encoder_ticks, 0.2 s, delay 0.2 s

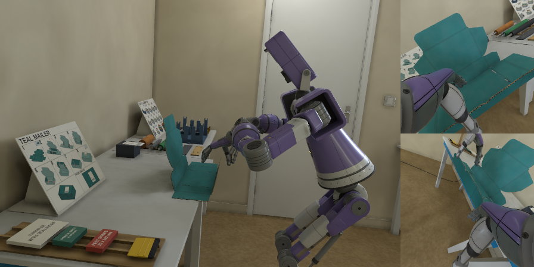R joints 6 64 10 129 71 -63 -16, 358 -277 826, -6 -6 -100, 70 71 -9, 96, tips 15 -12 123, 21 106 124, 4 106 126, -13 107 121. L joints 84 38 -70 129 28 -86 77, 467 36 888, 6 -15 -99, -99 9 -7, 96, tips 15 12 123, 21 -106 124, 4 -106 125, -13 -107 122. Torso joints 395. Base. Camera 348 1611 1314, 13 -97 -19, -99 -14 6
2115,2777,2161,3518,2853,1333,1865,96,15,-12,123,21,106,124,4,106,126,-13,107,121,3002,2485,1248,3514,2368,1067,2922,96,15,12,123,21,-106,124,4,-106,125,-13,-107,122,395,0,0,2048

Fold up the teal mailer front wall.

2408,2711,1943,3368,2804,1322,1896,96,15,-11,123,21,106,124,4,105,125,-13,108,121,2953,2465,1201,3403,2327,1157,2923,96,15,12,123,21,-106,124,4,-107,125,-13,-107,122,395,0,0,2048
